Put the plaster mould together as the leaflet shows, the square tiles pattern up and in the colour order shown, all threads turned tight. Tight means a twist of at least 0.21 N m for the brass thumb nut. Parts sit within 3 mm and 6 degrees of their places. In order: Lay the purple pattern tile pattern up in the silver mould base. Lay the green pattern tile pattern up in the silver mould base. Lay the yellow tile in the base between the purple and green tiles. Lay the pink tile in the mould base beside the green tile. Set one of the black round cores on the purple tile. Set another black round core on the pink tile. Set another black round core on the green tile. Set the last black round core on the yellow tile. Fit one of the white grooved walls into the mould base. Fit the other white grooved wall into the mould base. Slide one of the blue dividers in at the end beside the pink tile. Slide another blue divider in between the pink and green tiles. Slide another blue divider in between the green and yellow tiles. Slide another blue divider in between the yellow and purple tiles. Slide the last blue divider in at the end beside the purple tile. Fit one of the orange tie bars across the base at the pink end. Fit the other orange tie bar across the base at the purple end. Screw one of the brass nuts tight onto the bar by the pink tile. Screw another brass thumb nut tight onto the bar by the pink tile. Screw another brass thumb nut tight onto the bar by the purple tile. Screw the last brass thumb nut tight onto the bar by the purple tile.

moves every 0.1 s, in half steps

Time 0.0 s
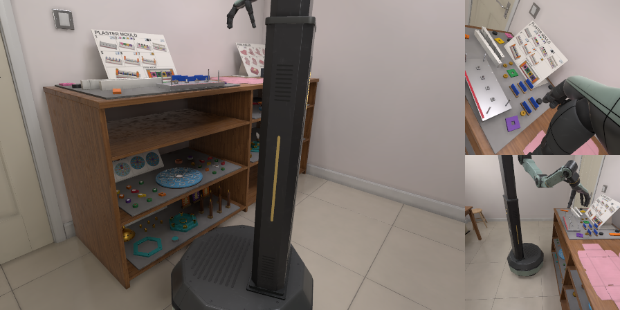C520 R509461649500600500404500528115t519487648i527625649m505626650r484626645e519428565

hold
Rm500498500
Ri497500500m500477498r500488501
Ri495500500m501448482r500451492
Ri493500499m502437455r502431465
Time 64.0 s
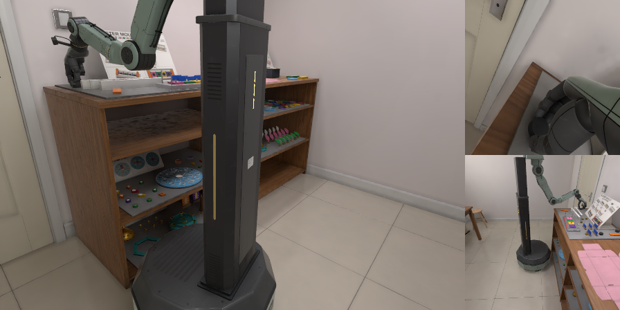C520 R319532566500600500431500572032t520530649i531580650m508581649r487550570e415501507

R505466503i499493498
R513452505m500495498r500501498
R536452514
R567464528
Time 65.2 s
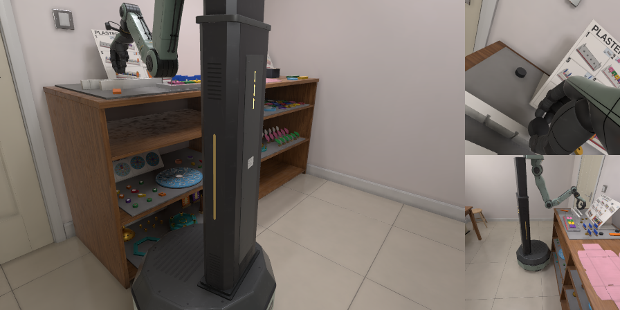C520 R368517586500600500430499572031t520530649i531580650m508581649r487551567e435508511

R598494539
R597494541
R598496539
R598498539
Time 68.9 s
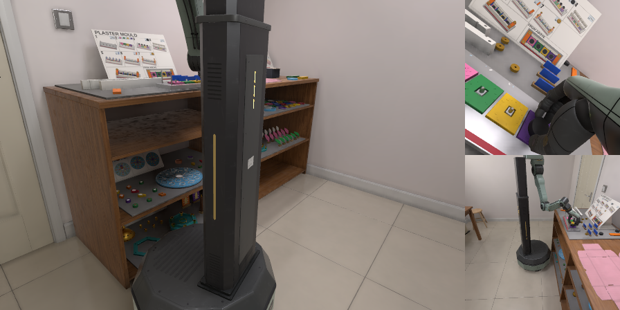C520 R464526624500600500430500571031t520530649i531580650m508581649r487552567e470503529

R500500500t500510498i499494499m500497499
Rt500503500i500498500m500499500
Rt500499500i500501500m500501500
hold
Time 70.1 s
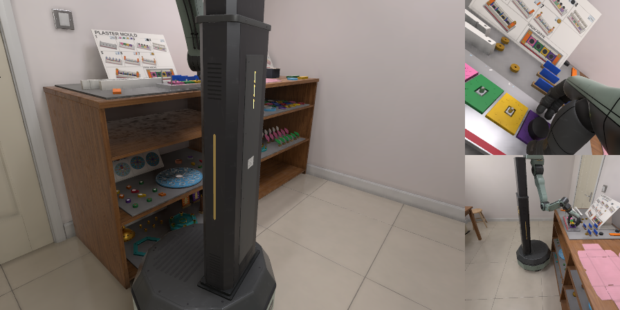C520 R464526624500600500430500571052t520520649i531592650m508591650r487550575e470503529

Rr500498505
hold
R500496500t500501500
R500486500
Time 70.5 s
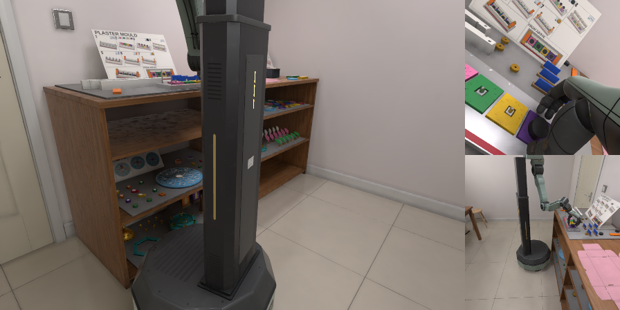C520 R464526624500600500430500571053t519520649i531592650m508592650r487548579e470503529

R499474497
R494462490
R485454477
R468466451500496500500
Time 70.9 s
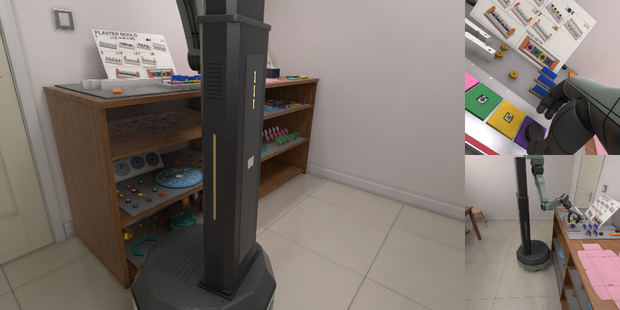C520 R462518621500600501430500571052t519521649i531592650m508592650r487548579e469502529

R451484425
R443494411502496501500
R441496407502496501500
R441500407500496500500
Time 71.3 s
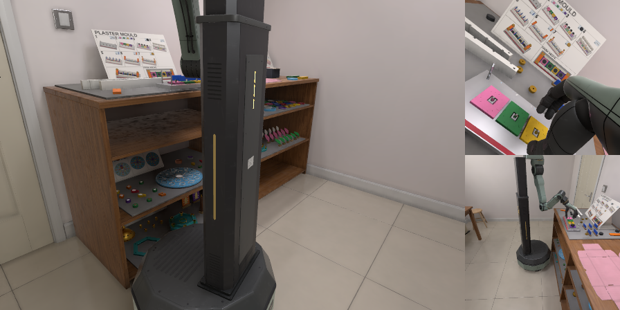C520 R450515603500600503428498569052t519521649i531592650m508592650r487548579e464509516

R442502410500496500500
R437502414499496502500
R433500416
R428502421497498501500
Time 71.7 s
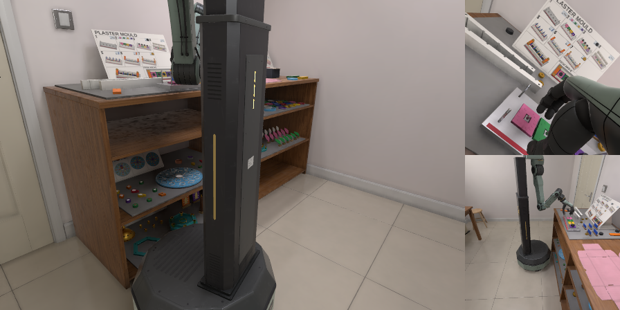C520 R437515584501600504426498567052t519521649i531592650m508592650r487548579e459513499

R424502425
R422500428
R420500432
R419500436496500502500
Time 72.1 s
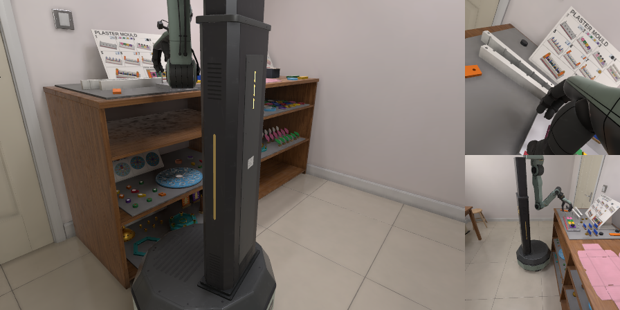C520 R419516568501600503426499567052t519521649i531592650m508592650r487548579e457515486

R421502442
R418502449496502502500
R416500453496502502500
R410500463496502502500
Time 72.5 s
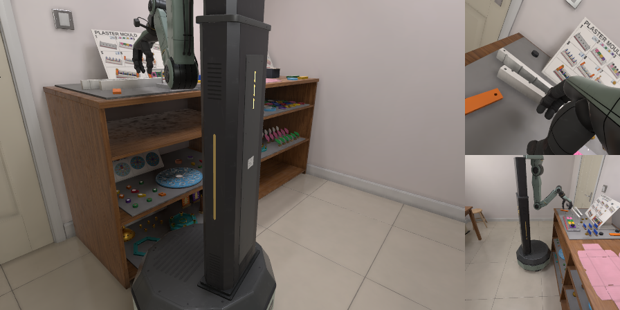C520 R401516556501600500427500568052t519521649i531592650m508592650r487548579e458515483

R402502477496502502500
R396504495498502503500
R394506510498502503500
R395508524
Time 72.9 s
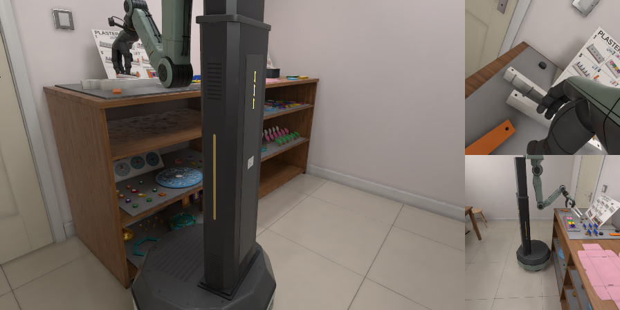C520 R378517554500600499428501570052t519521649i531592650m508592650r487548579e450514490

R398508535499502502500
R402506544
R405506551
R409508556501502503500
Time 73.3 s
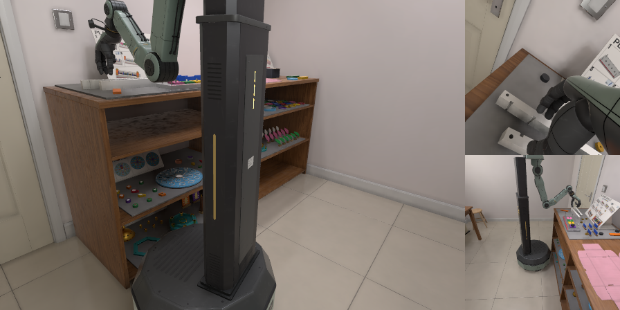C520 R356518563500600498429502570052t519521649i531592650m508592650r487548579e435510501

R412508559
R415508566
R415508569503500502500
R419508571
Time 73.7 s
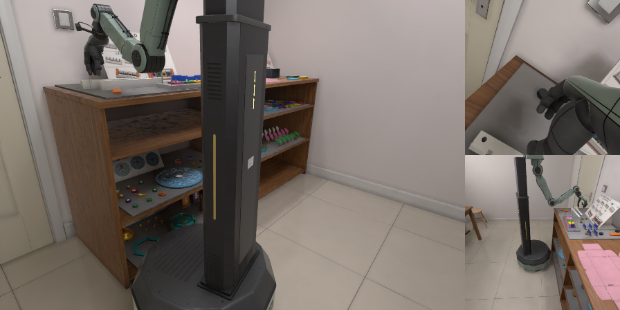C520 R337520576500600498429502571052t519521649i531592650m508592650r487548579e421503512

R421506572503502502500
R427506568
R435506564
R447506555
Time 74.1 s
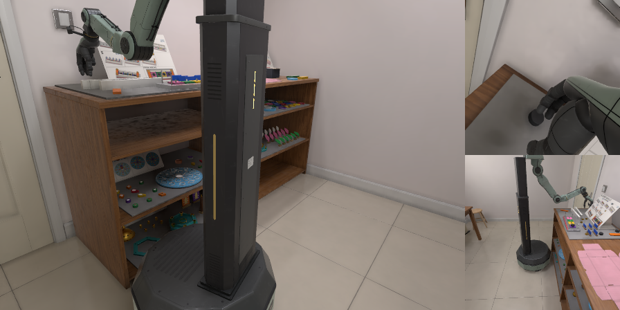C520 R320522591501600498430502571052t519521649i531592650m508592650r487548579e408492522

R460504544503500502500
R476502530
hold
hold
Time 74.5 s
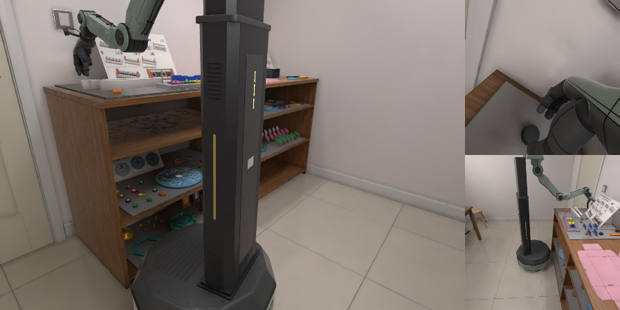C520 R314523597501600499430501571052t519521649i531592650m508592650r487548579e403486526

hold
hold
R501500503
hold
R501500503
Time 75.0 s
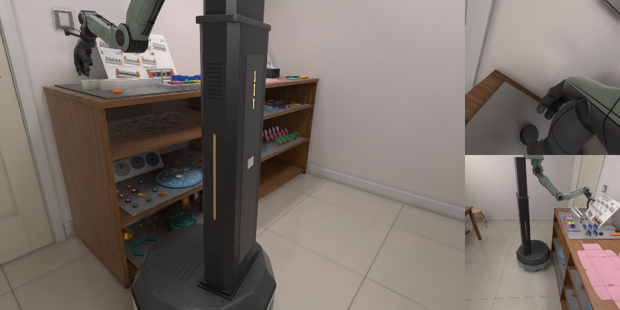C520 R314523597500600500430500571052t519521649i531592650m508592650r487548579e404487526

R501500503
hold
hold
R500508500
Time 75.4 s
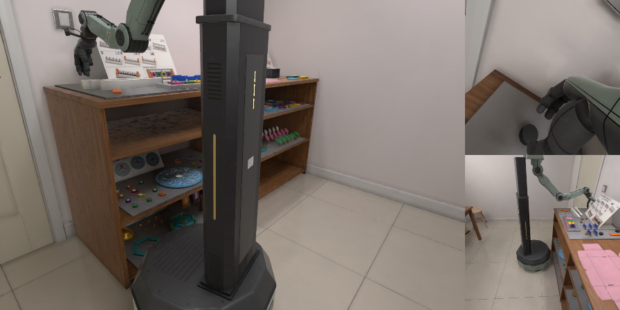C520 R314523598500600500430500571052t519521649i531592650m508592650r487548579e404486527

R500520500
R501528498
R503530499500502500500
R503530499
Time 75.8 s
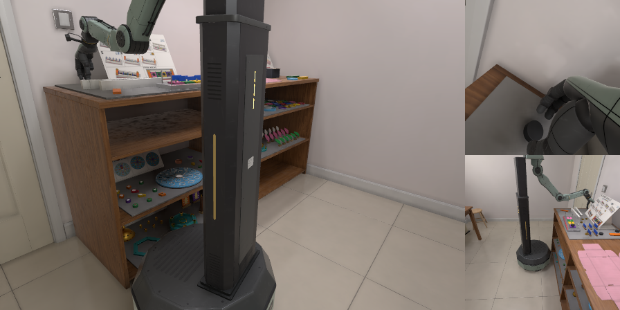C520 R315529597500600500430500572052t519521649i531592650m508592650r487548579e404487526

R501526498
R500520500
R500514500
hold
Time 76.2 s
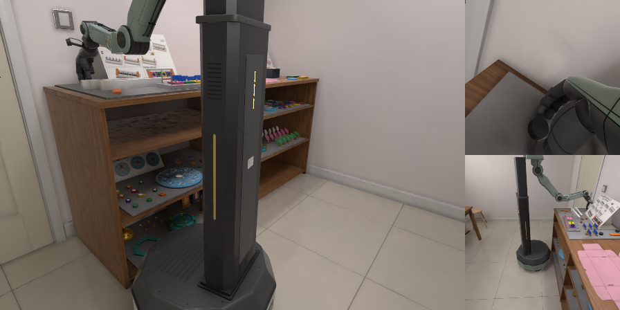C520 R315533597500600500430500572052t519521649i531592650m508592650r487548579e405488525

hold
R500500500
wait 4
R499498497
hold
hold
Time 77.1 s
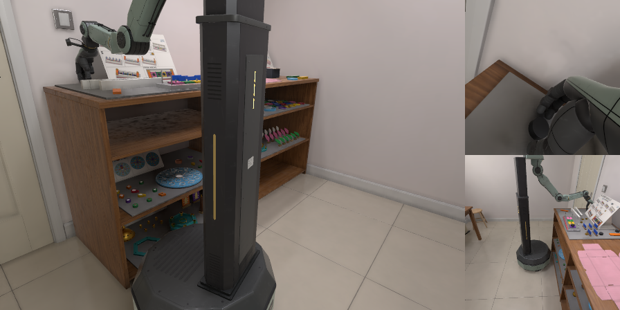C520 R315533597500600500430500572052t519521649i531592650m508592650r487548579e405488525

hold
Rt500504500i499495500m500497500
Rt500505500i499494500m500495500
Rt500505500i500494500
Rt500504500i500494500m500495500
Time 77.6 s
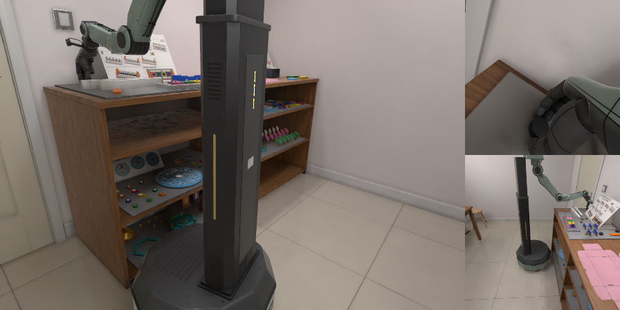C520 R315533597500600500430500572041t520526649i531585650m508587650r487548579e405488525

Rt500504500i500494500m500495500
Rt500504500i500494500m500495500
Rt500505500i500494500m500495500
Rt500500499i500499499m500495500
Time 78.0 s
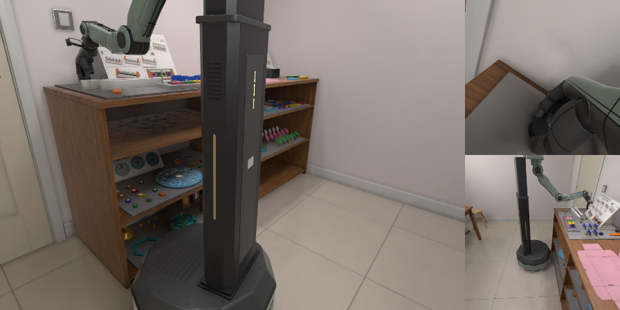C520 R315533597500600500430500572033t520528649i531580651m508582650r487548579e405488525

Rt500504499i500497499m500499500
Rt501510498i499495499m500498499r500500498
Rt501512498i499495499r500500496
Rt501510498m500497498
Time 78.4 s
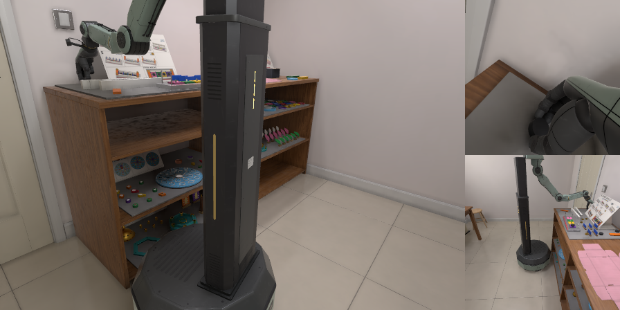C520 R315533597500600500430500572032t520529649i531579650m508582650r487548576e405488525

Rt500510498i499494498m500496498r500500496
Rr500500497
Rr500500497
Rt501511498r500501497
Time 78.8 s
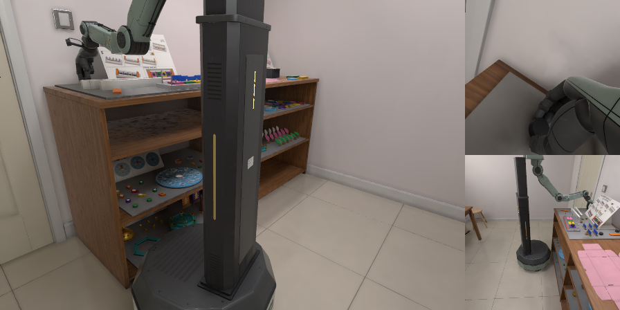C520 R315533597500600500430500572032t519529649i531579650m508581649r487548572e405488525

Rr500501497
R500494500m500495499r500501497
R500482500i499494499r500501497
R500466496t501512498r500501498
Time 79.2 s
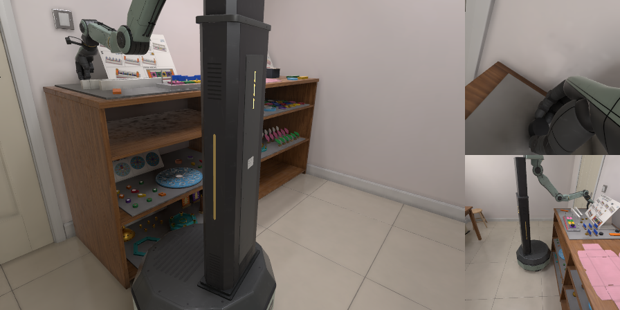C520 R315530597500600500431500572032t519529649i531579650m508581650r487550568e405488525

R502452489i499493499r500502499
R506452466500498500500r500502499
R510466432501496498500t501513497
R514480406499494497500m499494498
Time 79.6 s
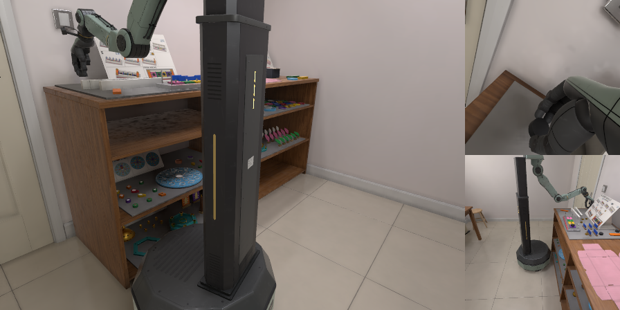C520 R316522586500600501429499571032t519530649i531579651m508581650r487552567e406491521

R516486398498494499500
R516490398498494499500t502513497i499492498
R516492398
R516492398498496499500
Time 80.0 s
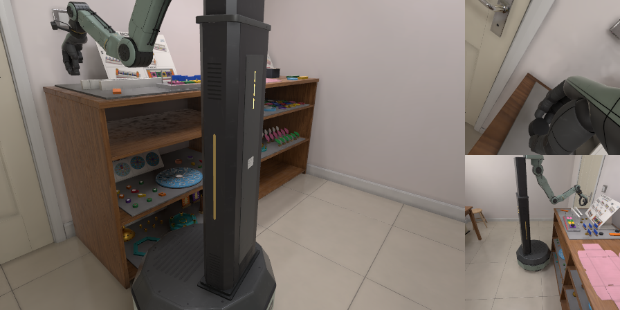C520 R320519564499600501427499568031t520530649i531579651m508581650r487552567e412499510

R514492397498494499500
R514490397499494497500
R514490397498494499500
R516490398497494498500
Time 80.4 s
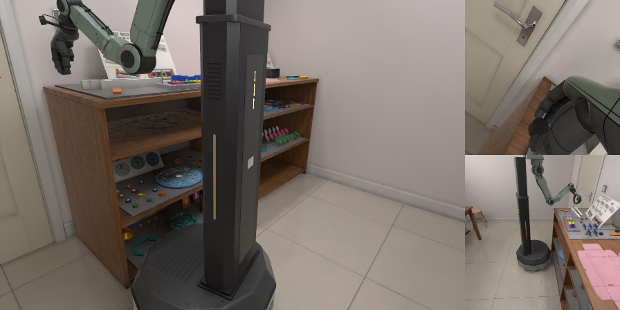C520 R323516542499600501424499565031t520530649i531579651m508581650r487552567e417504499

R516492398497494498500
R514492397499494497500
R515490395499494497500
R517490396498494499500
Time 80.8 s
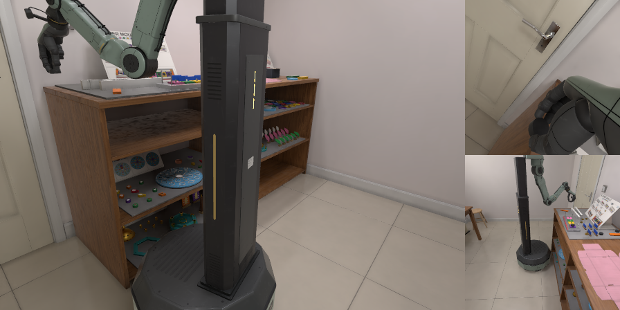C520 R326514519500600501421499562031t520530649i531579651m508581650r487552567e421507490

R516490398498494499500t500513497
R516492398498494499500
R514490397498494499500
R513490403
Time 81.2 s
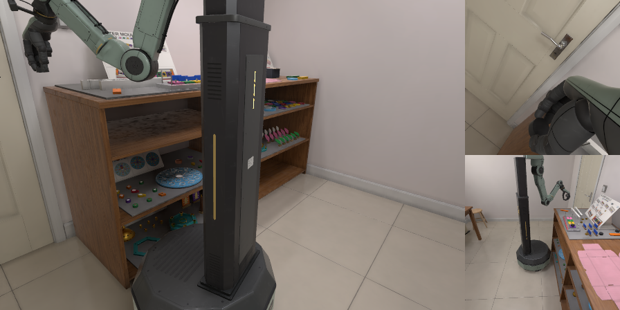C520 R330511497499600501419499559031t519530649i531579651m508581650r487552567e424509483

R513492415499496497500
R510494432499494497500
R507496448
R504498470
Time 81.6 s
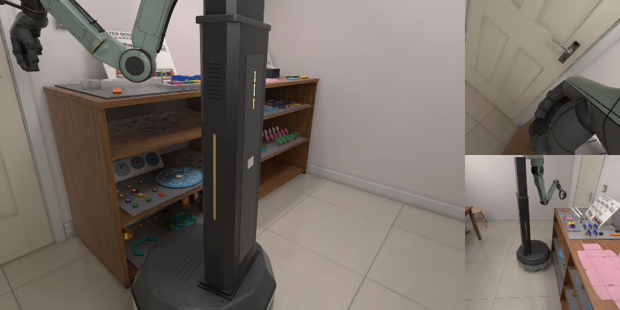C520 R332510483500600501418500557031t519530649i531579651m508581650r487552567e424509478

R503498488
hold
R500500500
hold
hold
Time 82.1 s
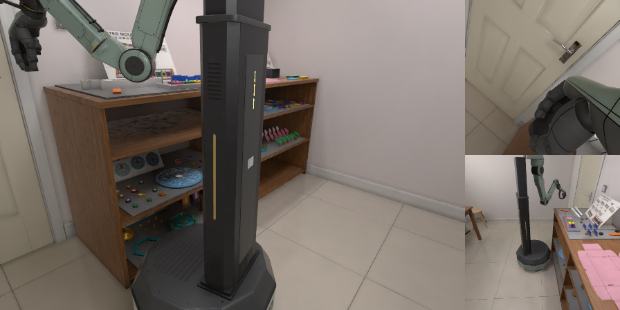C520 R332510482500600500417500556031t519530649i531579651m508581650r487552567e424509477

B498500503
B496500508
R501500498 B494500514
B493500519
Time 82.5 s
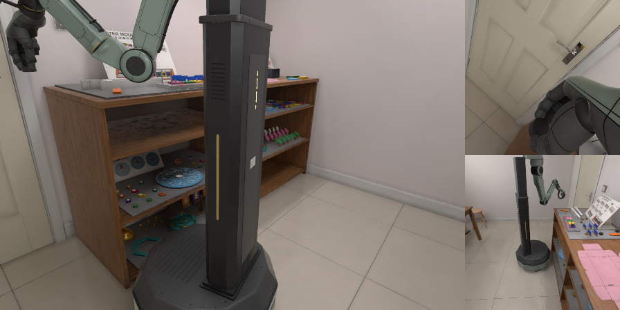C520 R333510477500600500416500554031t519530649i531579651m508581650r487552567e425509475

B491500523
B489500527
R501498498 B487500531
B485500535
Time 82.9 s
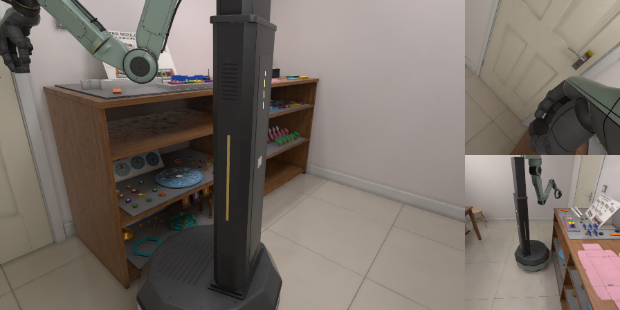C520 R338510462500600500411500547031t519530649i531579651m508581650r487552567e429509469

B484499539
R501500498 B483499543
B481499545
B479499548
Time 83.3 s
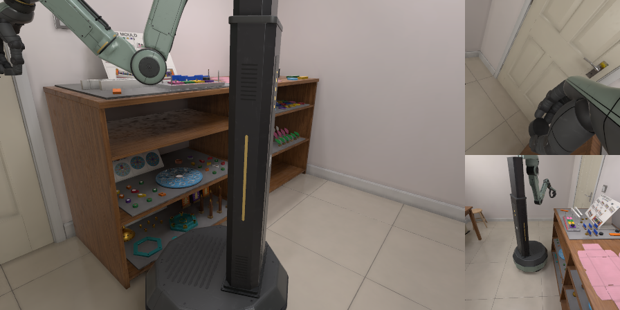C520 R348510441500600500406500534031t519530649i531579651m508581650r487552567e438509460

B478499552
B477499555
B475499558
R500500500498498499500 B474498561
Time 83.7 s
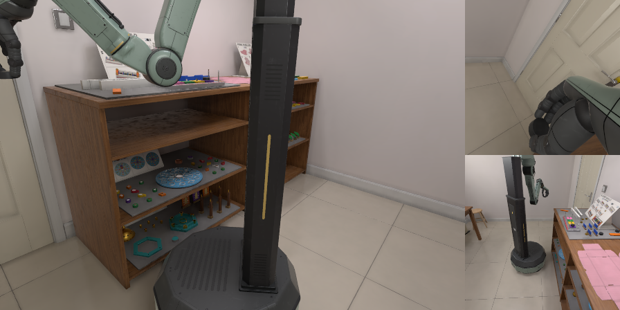C520 R366510415500600500401500517031t519530649i531579651m508581650r487552567e450509450

B474498563
B473498563
B472498564
B472498567
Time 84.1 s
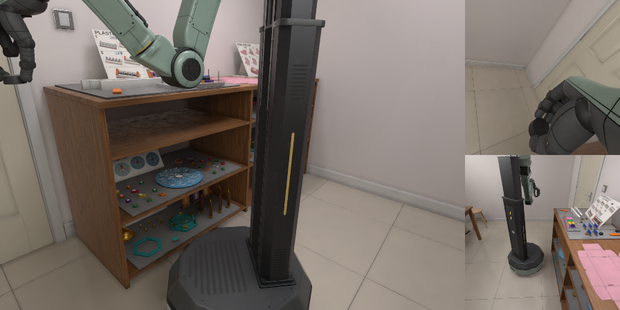C520 R391510390501600500400501496031t519530649i531579651m508581650r487552567e466509441

B472498568
B471498569
B470498569
R502498501499500502500 B470498569
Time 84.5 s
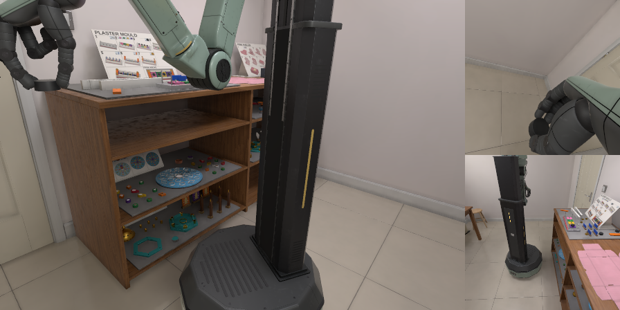C520 R423510369501600500403501475031t519530649i531579651m508581650r487552567e485509435

B471498569
R500500500 B471498569
B471498569
B471498568
